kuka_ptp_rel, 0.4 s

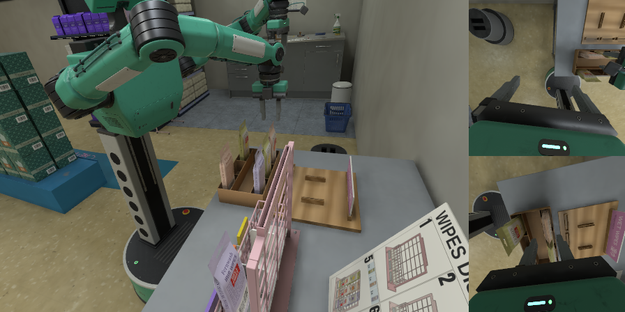R joints 114 -3 -112 81 -63 73 156, 552 131 223, 1 0 -100, 98 17 1, 40. L joints 121 63 -93 108 -69 108 -132, 496 350 393, 0 0 -100, 0 -100 0, 110. Torso joints 640. Base. Camera 875 -636 562, -46 72 -51, 87 49 -9

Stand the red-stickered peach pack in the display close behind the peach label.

R: PTP_REL {A1 -1.70, A2 -0.75, A3 -1.31, A4 -0.29, A5 -1.10, A6 -1.11, A7 -0.20}
R: GRIP(37.5)
L: PTP_REL {A1 -0.02, A2 -0.01, A3 -0.01, A4 -0.06, A5 -0.02, A6 0.00, A7 -0.05}
